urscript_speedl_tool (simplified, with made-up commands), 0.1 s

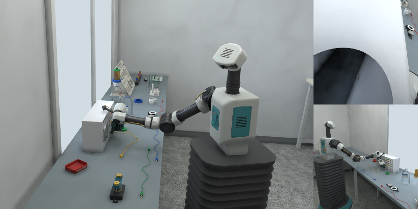R -249 863 1921, -28 95 -14, 11 17 98, 1, tips 17 34 106, 19 55 109, 6 45 63, -10 43 56, -22 42 50. Base. Camera 896, 2 32 95, 100 -5 0

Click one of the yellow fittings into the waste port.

speedl(in_tool([0.000, 0.000, 0.000, 0.00, 0.00, 0.00]), a=5)
rq_move(255)
set_thumb([0.004, 0.025, -0.025])
set_index([0.003, -0.020, -0.030])
set_middle([0.000, 0.000, 0.000])
set_ring([0.000, 0.000, 0.000])
set_little([0.000, 0.000, 0.000])
set_base([0.000, 0.000, 0.00])
